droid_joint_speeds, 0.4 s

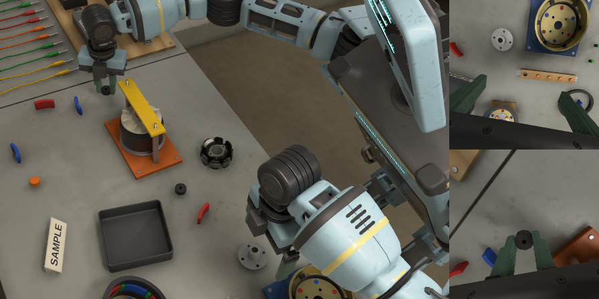R joints 126 54 -100 54 95 -85 -62, 604 -537 46, 0 -1 -100, -88 47 0, 25. L joints 139 30 -85 100 -73 100 -107, 487 112 218, 1 -1 -100, 0 100 -1, 110. Torso joints 319. Base. Camera 810 479 1029, -32 -56 -76, -91 40 9

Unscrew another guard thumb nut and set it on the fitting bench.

[-0.15, -0.05, 0.02, -0.10, 0.01, 0.11, 0.26, 1.00, 0.00, 0.00, 0.00, -0.01, 0.00, 0.00, 0.00, 0.00, 0.000, 0.000, 0.000, 0.000]
